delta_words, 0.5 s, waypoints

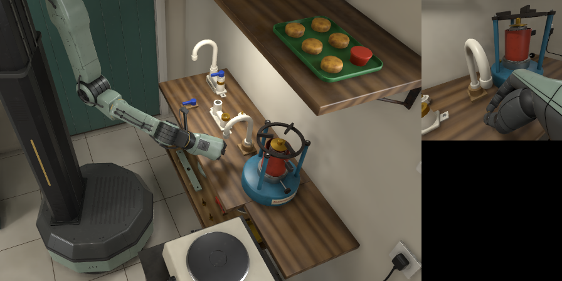R 85 1081 1002, 28 77 58, 92 -3 -40, 0, tips 19 46 148, 22 67 150, 8 52 80, -13 49 71. Base. Camera 1899, 4 72 69, 100 -5 0

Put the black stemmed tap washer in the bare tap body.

R left 31 up 30 away 88 tipaway 0 open 1t501508498i501491497m500501496r500501497 B500500500
